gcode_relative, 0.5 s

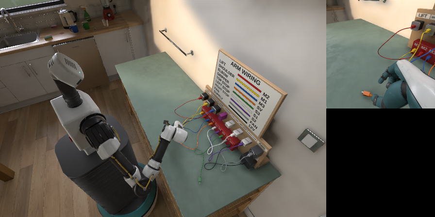R 413 -183 106, -20 56 -80, 94 34 1, 15, tips 15 26 124, 15 68 125, 6 43 74, -10 40 66, -21 39 59. Base. Camera -16 -741 1039, 40 57 -72, 78 -62 -6

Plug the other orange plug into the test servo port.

G91 G1 X2.6 Y1.6 Z-1.1 A-0.5 B0.1 C-0.1 S15.1
M100 (base) 0.0 0.5 -0.1
